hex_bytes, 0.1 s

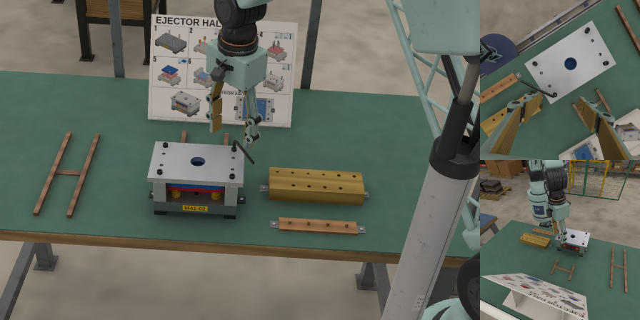R 27 908 1235, -1 100 1, -74 -1 67, 96. Base. Camera 1069, 3 63 78, 100 -5 0

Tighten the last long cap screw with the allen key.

87A8258007F38017E9747800800800
